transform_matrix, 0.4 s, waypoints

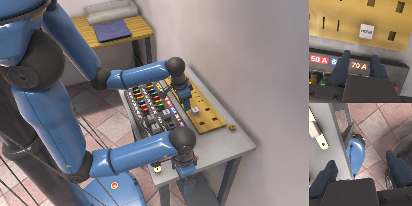R 364 -284 67, 0 0 -100, 0 -100 0, 94. L 522 23 94, 20 0 -98, 0 -100 0, 40. Base. Camera 188 -635 806, 20 70 -69, 94 -34 -7
right matrix: 1.000 0.001 0.000 0.364 0.001 -1.000 -0.002 -0.284 0.000 0.002 -1.000 0.067; gripper: 0.094
left matrix: 0.979 0.000 0.205 0.522 0.001 -1.000 -0.002 0.023 0.205 0.002 -0.979 0.094; gripper: 0.040
base: 0.000 0.000 0.000

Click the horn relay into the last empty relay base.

right matrix: 1.000 0.001 0.001 0.363 0.001 -1.000 -0.002 -0.284 0.001 0.002 -1.000 0.067
left matrix: 0.978 0.000 0.209 0.569 0.000 -1.000 -0.003 0.018 0.209 0.003 -0.978 0.074
